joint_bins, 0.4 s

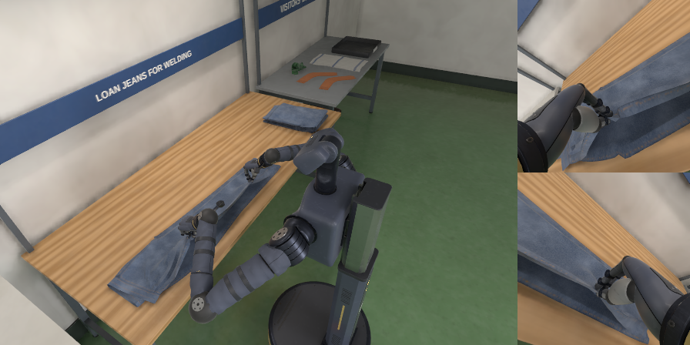R joints 54 55 -57 124 37 -82 61, 525 -210 93, 10 0 -99, 99 0 10, 0, tips 14 39 125, 24 49 125, 7 50 127, -10 43 56, -22 42 51. L joints 50 56 -48 126 39 -83 56, 524 232 118, 13 0 -99, -99 -1 -13, 0, tips 12 -39 125, 25 -48 125, 7 -53 126, -10 -43 56, -22 -42 51. Torso joints 622. Base. Camera -240 824 1184, 44 -64 -63, -84 -54 -4

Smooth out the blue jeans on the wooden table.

107 141 124 148 89 144 147 0 128 128 128 128 128 128 128 128 128 128 128 128 128 128 128 99 144 125 154 84 150 152 0 128 128 128 128 128 128 128 128 128 128 128 128 128 128 128 128 128 128 128
